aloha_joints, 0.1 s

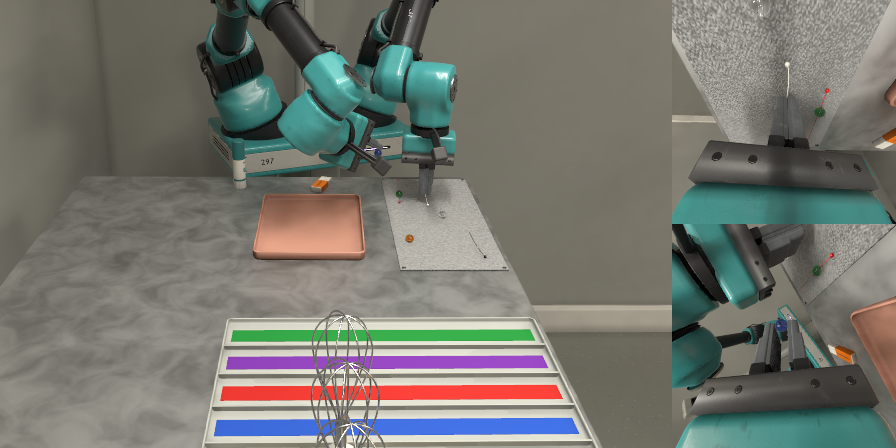R joints -1 52 69 36 90 -26, 650 -124 105, -44 77 -46, 13 -45 -88, 13. L joints -25 55 87 -23 50 13, 673 -15 29, 0 -1 -100, -48 -88 1, 0. Camera 1882 -697 559, -84 35 -41, 38 93 1
[-0.437, 0.955, 1.510, -0.405, 0.868, 0.226, 0.00, -0.024, 0.911, 1.204, 0.620, 1.576, -0.462, 0.13]

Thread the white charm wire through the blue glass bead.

[-0.435, 0.940, 1.464, -0.301, 0.891, 0.168, 0.00, -0.024, 0.911, 1.204, 0.620, 1.576, -0.462, 0.00]
